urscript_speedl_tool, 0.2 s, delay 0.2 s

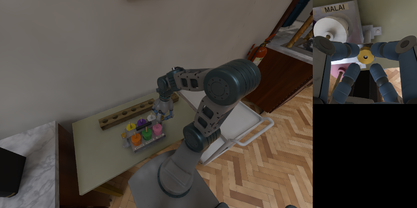R 36 613 429, -5 100 -3, 90 3 -43, 30, tips 0 -24 156, 25 0 156, 0 25 157, -24 0 157. Base. Camera 754, 0 76 65, 100 0 0

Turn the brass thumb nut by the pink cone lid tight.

speedl(in_tool([-0.005, -0.006, -0.138, 0.00, 0.00, 0.00]), a=5)
rq_move(145)
set_thumb([0.000, -0.042, 0.003])
set_index([0.036, 0.000, 0.003])
set_middle([0.000, 0.032, 0.000])
set_ring([-0.040, 0.000, 0.000])
set_base([0.000, 0.000, 0.00])
